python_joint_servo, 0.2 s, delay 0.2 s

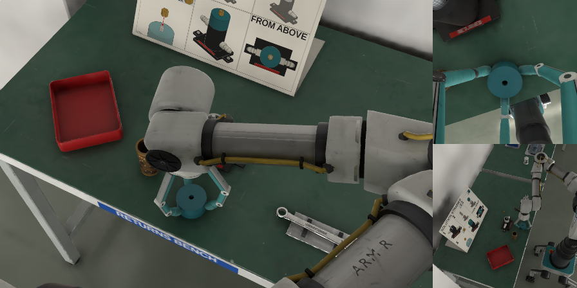R joints 100 31 -107 135 83 -77 -114, 403 -15 23, 0 0 -100, -78 -62 0, 51, tips 0 -32 199, 28 16 200, -28 16 199. Torso joints 290. Base. Camera 39 -253 845, 50 26 -83, 45 -89 0
arm.servo_j([1.744, 0.536, -1.862, 2.360, 1.444, -1.347, -1.987])
arm.gripper.move(0.051)
arm.move_thumb(0.000, -0.032, 0.199)
arm.move_index(0.028, 0.016, 0.200)
arm.move_middle(-0.028, 0.016, 0.199)
torso.move(0.290)
base.move(0.000, 0.000, 0.000)

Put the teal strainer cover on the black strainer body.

arm.servo_j([1.782, 0.541, -1.821, 2.370, 1.509, -1.367, -1.993])
arm.gripper.move(0.035)
arm.move_thumb(0.000, -0.019, 0.196)
arm.move_index(0.009, 0.006, 0.195)
arm.move_middle(-0.010, 0.005, 0.195)
